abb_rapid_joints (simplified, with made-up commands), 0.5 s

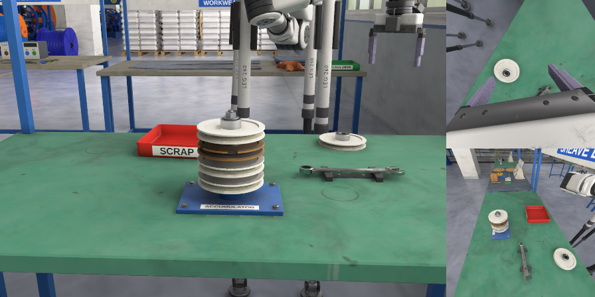R joints 27 103 -71 115 109 -101 133, 590 223 235, 0 1 -100, 67 75 0, 110. Torso joints 659. Base. Camera 1754 -241 358, -95 0 -30, 0 100 -1
MoveAbsJ [27.5,102.5,-71.5,114.8,109.5,-100.6,133.0], v10, fine, tool0;
g_MoveTo 110.0;
Set_torso [658.6];
Set_base [0.0,0.0,0.0];

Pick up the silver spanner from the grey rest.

MoveAbsJ [27.6,102.5,-71.5,114.8,109.4,-100.6,133.0], v300, fine, tool0;
Set_base [41.1,-56.3,-3.3];
